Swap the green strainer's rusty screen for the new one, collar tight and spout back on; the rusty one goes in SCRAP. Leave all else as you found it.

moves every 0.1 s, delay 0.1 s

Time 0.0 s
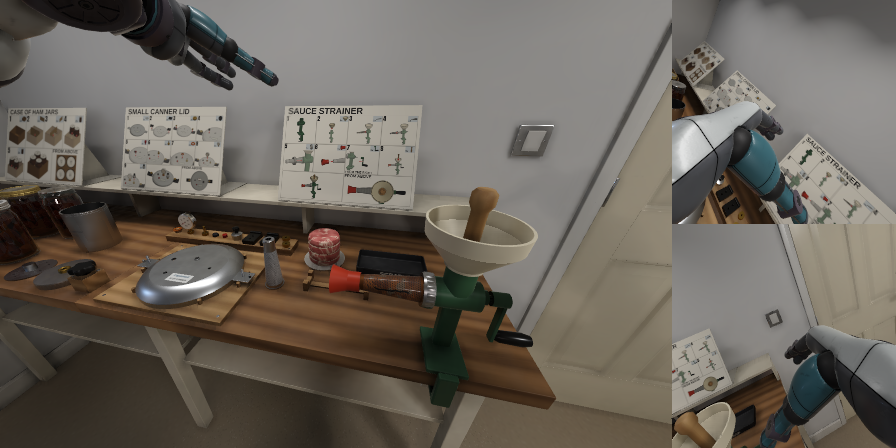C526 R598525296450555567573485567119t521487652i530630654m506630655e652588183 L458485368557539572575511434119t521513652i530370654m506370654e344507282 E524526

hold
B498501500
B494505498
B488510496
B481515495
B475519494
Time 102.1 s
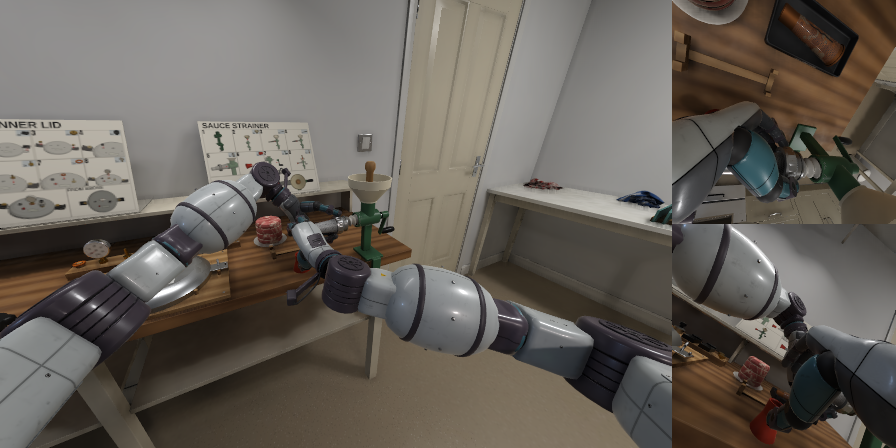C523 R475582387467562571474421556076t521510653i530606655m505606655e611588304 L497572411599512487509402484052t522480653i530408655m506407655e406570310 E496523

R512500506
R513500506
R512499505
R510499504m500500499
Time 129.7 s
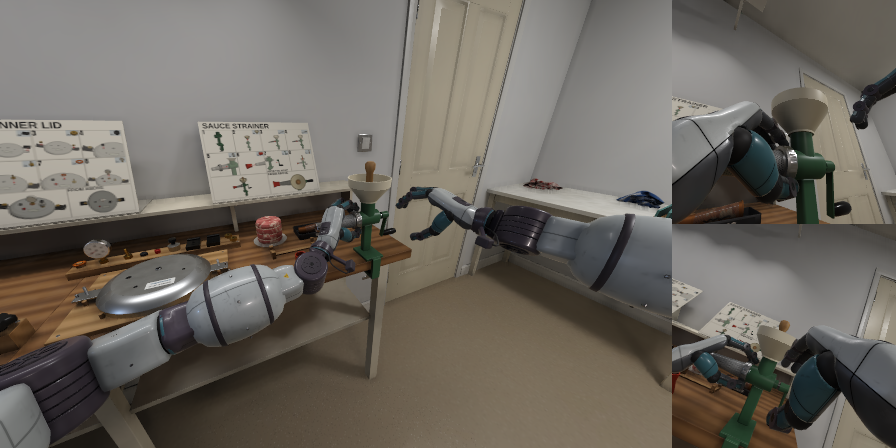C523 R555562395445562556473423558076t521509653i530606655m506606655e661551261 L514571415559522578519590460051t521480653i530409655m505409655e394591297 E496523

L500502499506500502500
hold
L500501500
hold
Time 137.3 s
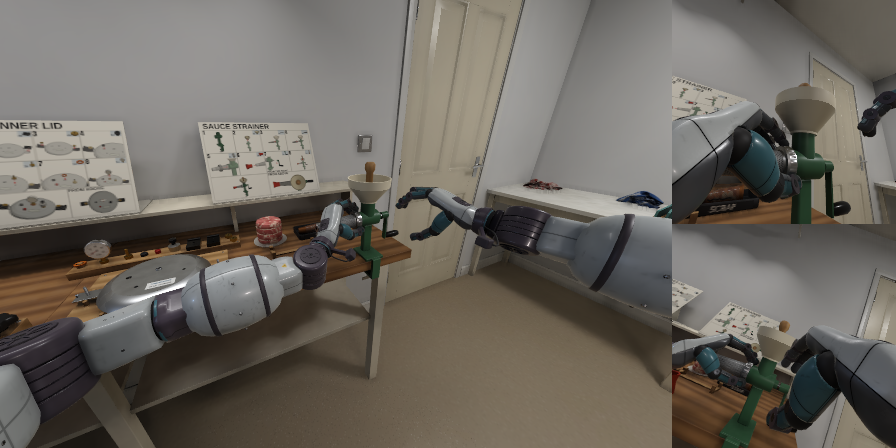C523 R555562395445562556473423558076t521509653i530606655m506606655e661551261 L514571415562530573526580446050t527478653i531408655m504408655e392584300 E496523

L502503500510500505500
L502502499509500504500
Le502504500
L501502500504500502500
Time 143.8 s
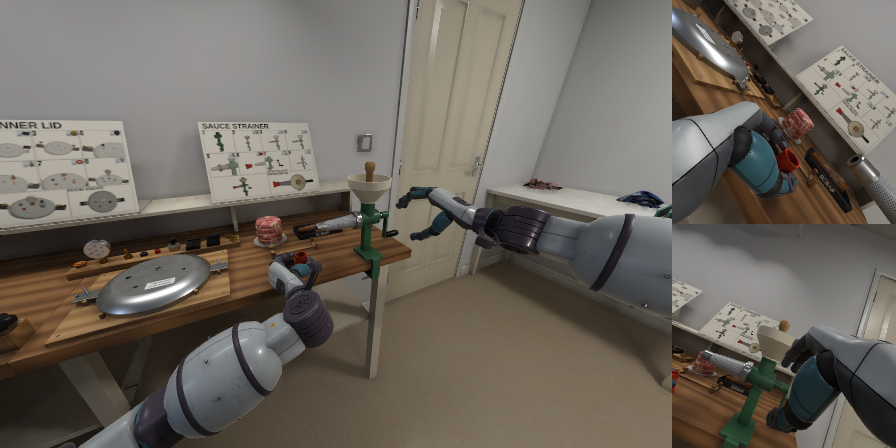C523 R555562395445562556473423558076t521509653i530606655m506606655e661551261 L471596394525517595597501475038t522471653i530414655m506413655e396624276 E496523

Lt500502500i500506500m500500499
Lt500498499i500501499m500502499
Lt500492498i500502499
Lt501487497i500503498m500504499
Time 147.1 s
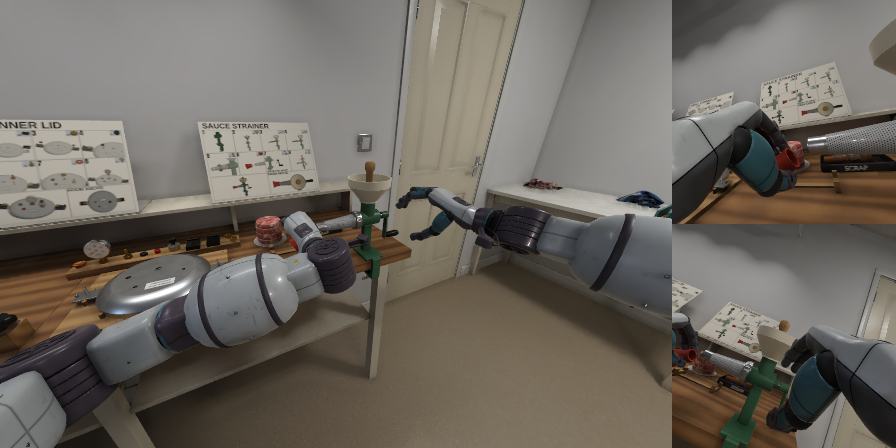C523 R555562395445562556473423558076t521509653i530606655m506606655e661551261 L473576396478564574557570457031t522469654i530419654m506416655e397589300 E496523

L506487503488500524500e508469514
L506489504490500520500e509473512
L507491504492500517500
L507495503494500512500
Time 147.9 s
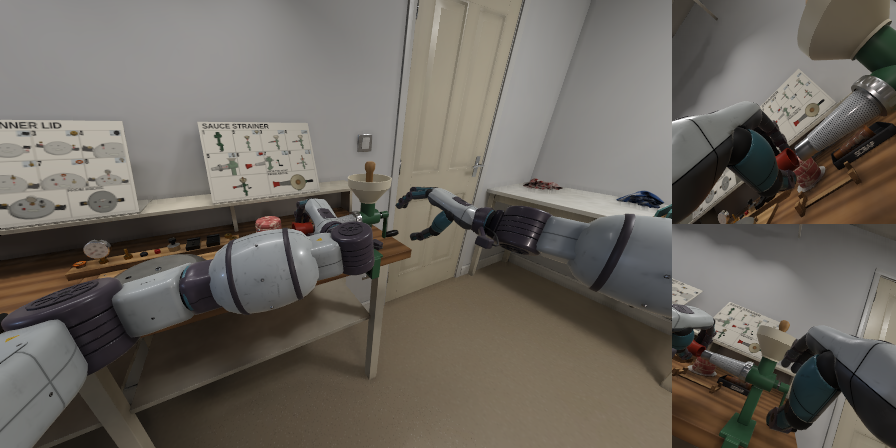C523 R555562395445562556473423558076t521509653i530606655m506606655e661551261 L477570398451563560526577442031t522469654i530419654m506416655e405572309 E496523

hold
hold
L501500500
L502500500
L504501500
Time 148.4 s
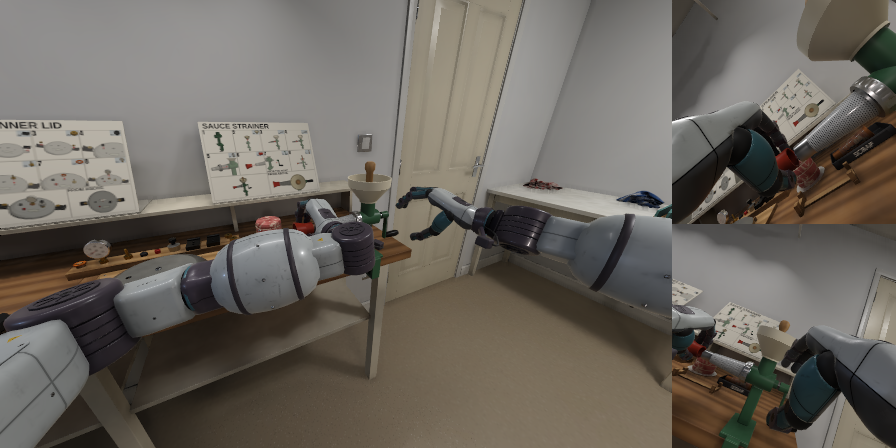C523 R555562395445562556473423558076t521509653i530606655m506606655e661551261 L478570398451563561526577442031t522469654i530419654m506416655e405572309 E496523

L505501500
L506501501
L506500502
L506500503
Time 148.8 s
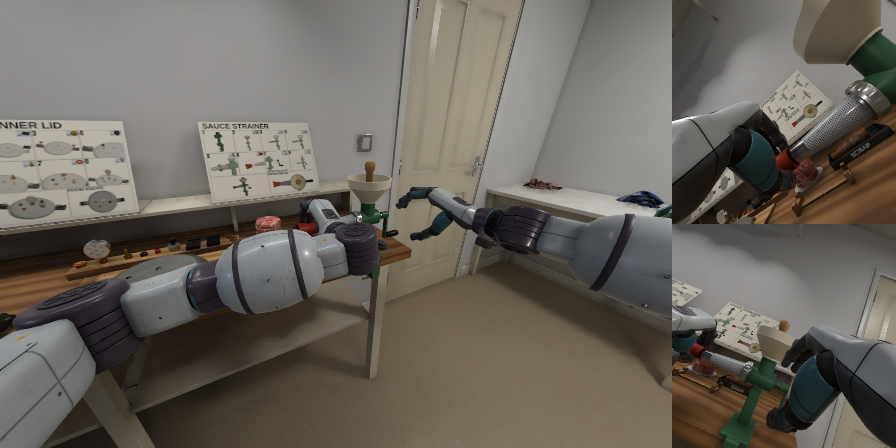C523 R555562395445562556473423558076t521509653i530606655m506606655e661551261 L480571399451563561526577442031t522469654i530419654m506416655e406572310 E496523

L506500503
L507500503500501501500e505496503
L507500503
L508500503499500502500
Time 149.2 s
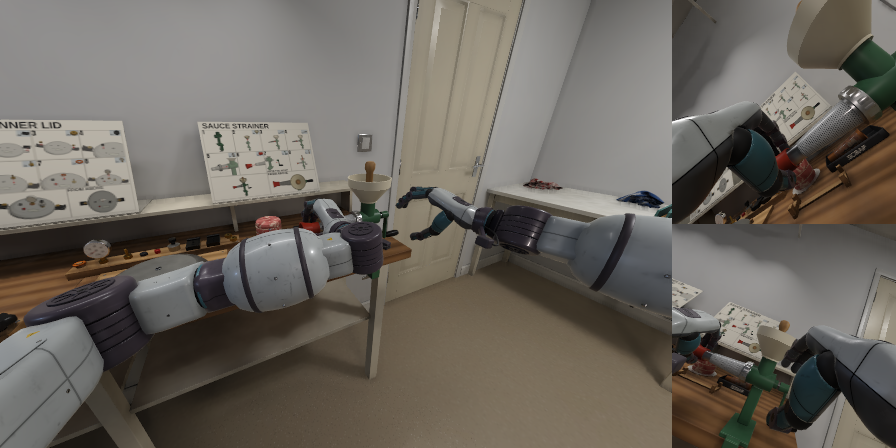C523 R555562395445562556473423558076t521509653i530606655m506606655e661551261 L483570400451562561525577442031t522469654i530419654m506416655e409571311 E496523

L508501503499500502500
L508501504499500502500
L507501504499500502500
L506501502499500502500
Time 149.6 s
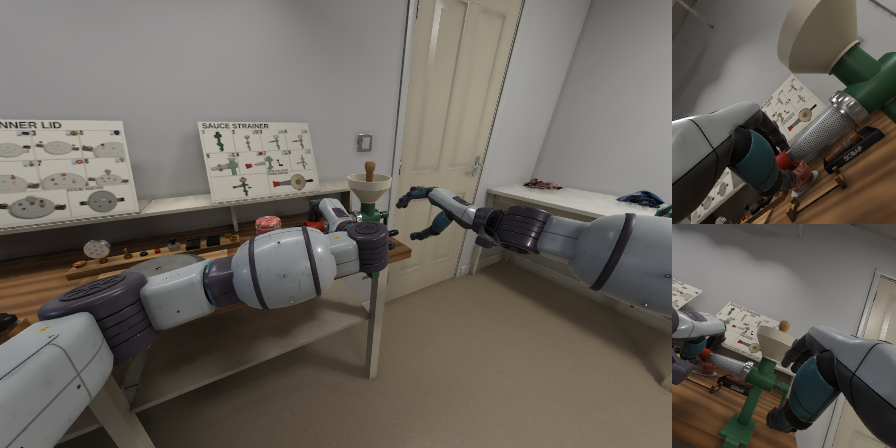C523 R555562395445562556473423558076t521509653i530606655m506606655e661551261 L485571401449562560523577441031t522469653i530419654m506416655e412571312 E496523

L504501501
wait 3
Lt501494499i500504499m500502499
Lt500499500i500501500m500500501
Lt500501500i500499500m500499500
Lm500499500
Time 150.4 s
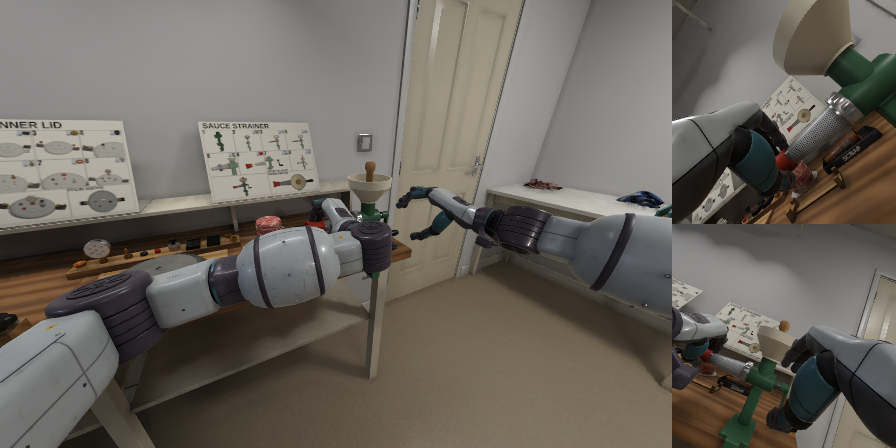C523 R555562395445562556473423558076t521509653i530606655m506606655e661551261 L486571402448561559522577440033t520470654i529417655m506416655e414571313 E496523

Lt501501500i500499500
Lt501501500m500498500
Lt501505500i500495500m500495500
Lt500507500i500490500m500492500
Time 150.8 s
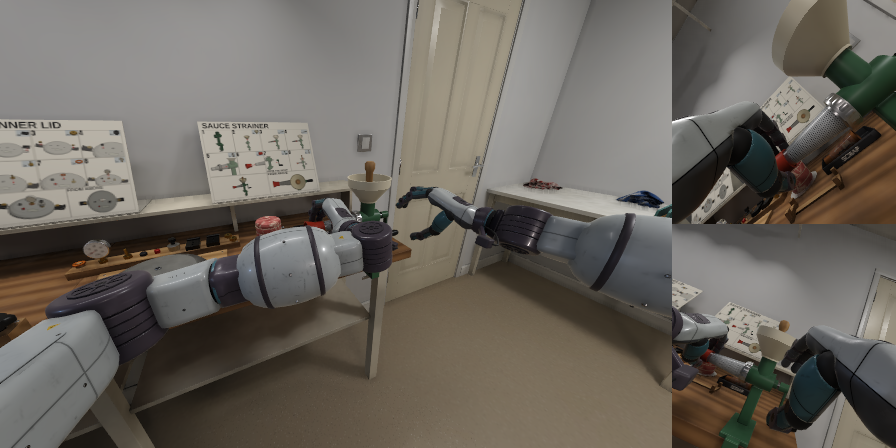C523 R555562395445562556473423558076t521509653i530606655m506606655e661551261 L487571402448561559522577440037t521472654i530415655m506413655e414571313 E496523

Lt501509500i500488500m500490500
Lt501510500i500489500m500490500
Lt501510500i500491500m500490500
hold
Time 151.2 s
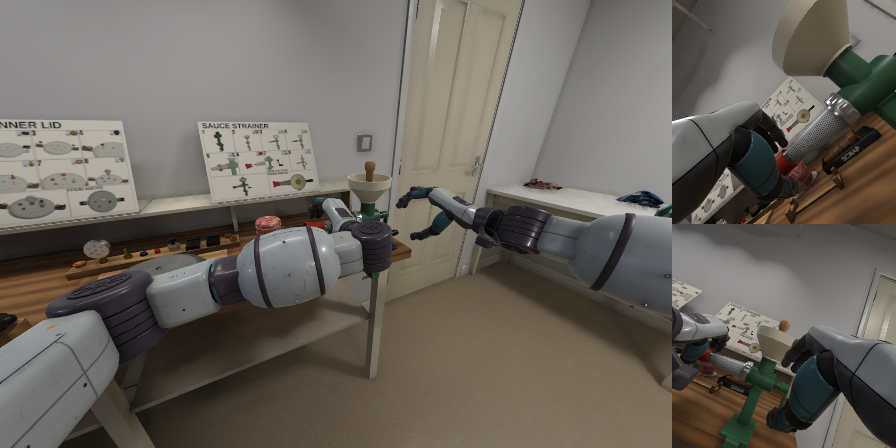C523 R555562395445562556473423558076t521509653i530606655m506606655e661551261 L487571402448561559522577440058t521481654i530403655m506402655e414571313 E496523

hold
Lt500501500
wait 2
L501499499
L502497498
L505494495
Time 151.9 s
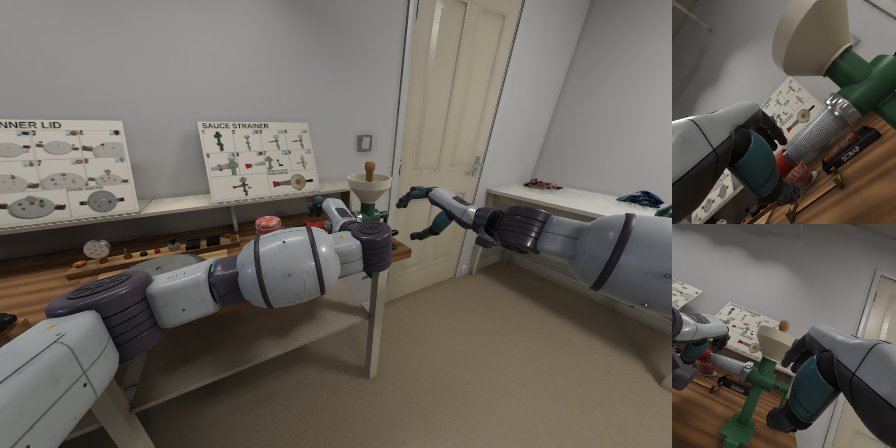C523 R555562395445562556473423558076t521509653i530606655m506606655e661551261 L487571401448561559522577440068t521486654i530398655m506398655e414570313 E496523

L508490491
L511485485e506490503
L512480480e506487504
L511478478e507488504
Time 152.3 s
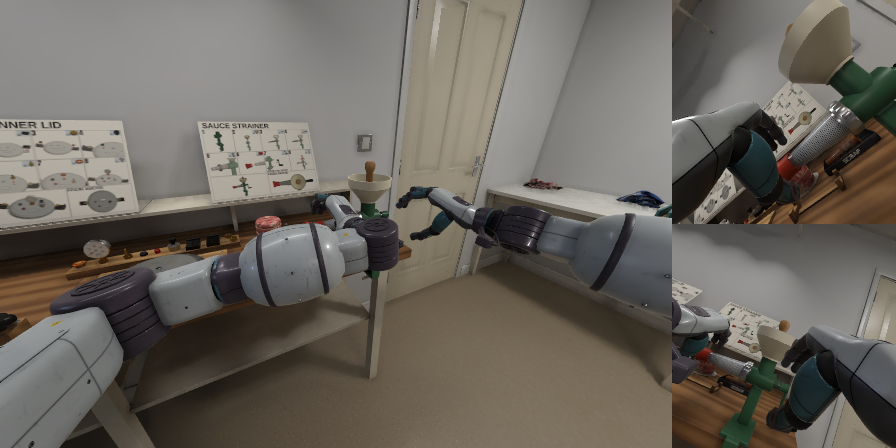C523 R555562395445562556473423558076t521509653i530606655m506606655e661551261 L490567398448561560522577440068t521486654i530398655m506397655e416569313 E496523

L509479479499500500500e510514500
L505478481e517541496
L503480481e523552493
L502478480e526546493
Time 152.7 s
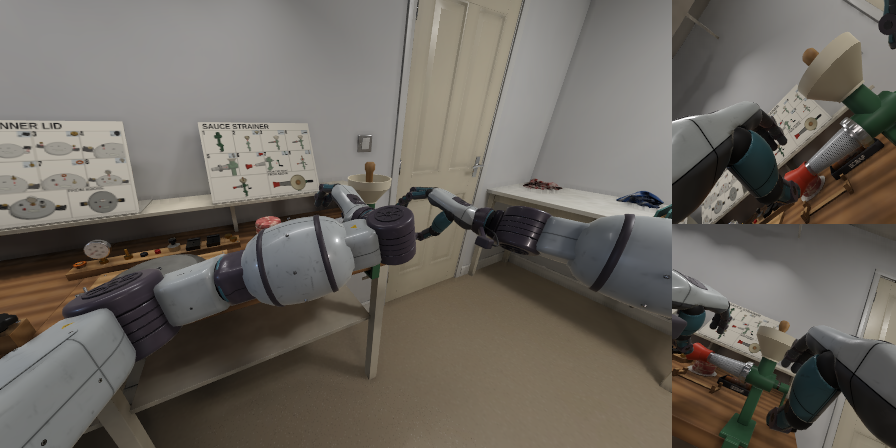C523 R555562395445562556473423558076t521509653i530606655m506606655e661551261 L494558389449562560522577439068t521486654i530398655m506397655e420574314 E496523

L502478482e524532495
L502483487501499501500e519519497
L502490494e512508499
L501496498e505503500
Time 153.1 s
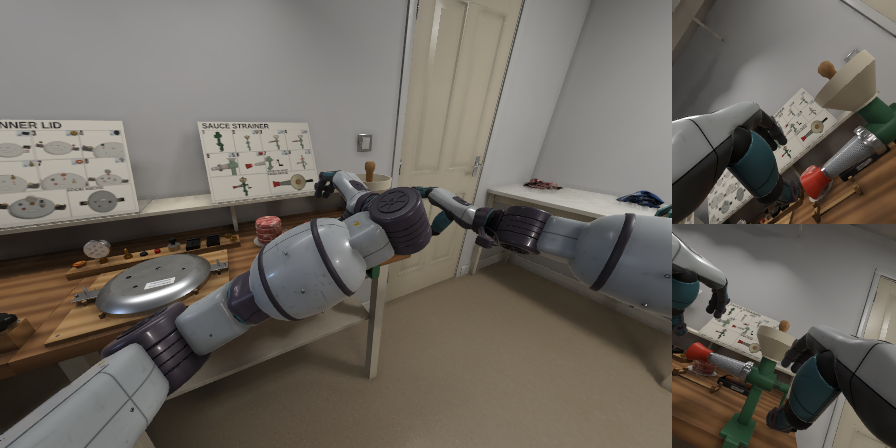C523 R555562395445562556473423558076t521509653i530606655m506606655e661551261 L495549382449562559522576439068t521486654i530398655m506397655e429588311 E496523

L500500500
hold
hold
hold
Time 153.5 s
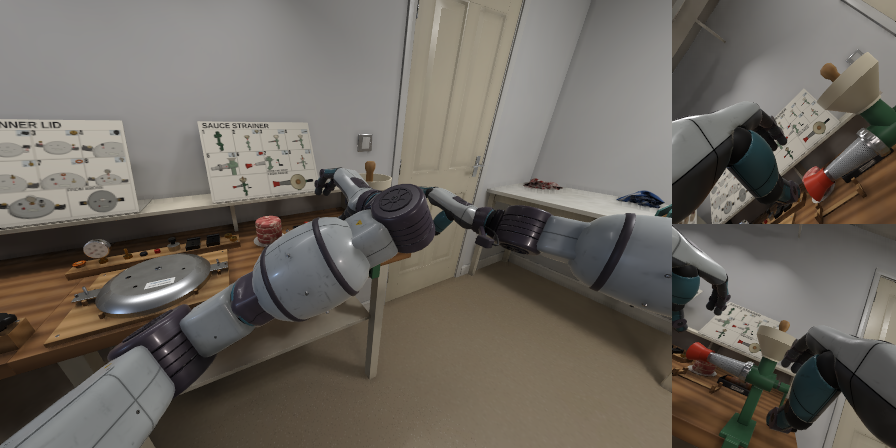C523 R555562395445562556473423558076t521509653i530606655m506606655e661551261 L495548381448561559522577440068t521486654i530398655m506397655e430589311 E496523

hold
hold
hold
hold
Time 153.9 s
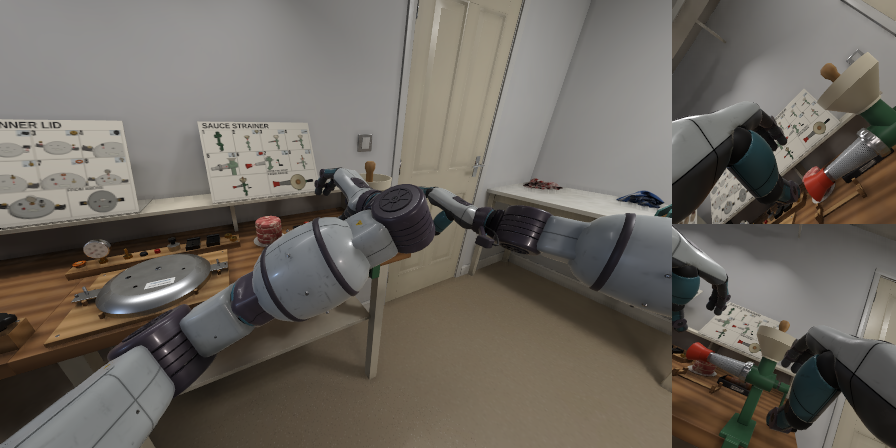C523 R555562395445562556473423558076t521509653i530606655m506606655e661551261 L495548382448561559522577440068t521486654i530398655m506397655e430588311 E496523

hold
hold
hold
hold
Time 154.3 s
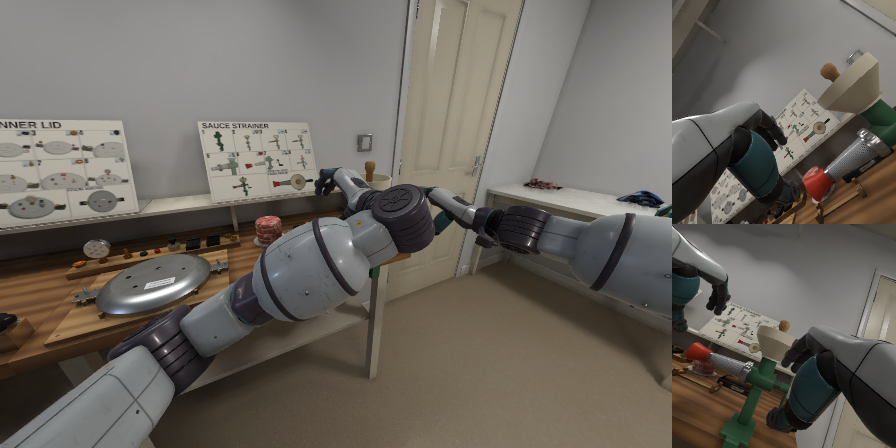C523 R555562395445562556473423558076t521509653i530606655m506606655e661551261 L495548382448561559522577440068t521486654i530398655m506397655e430588311 E496523

done
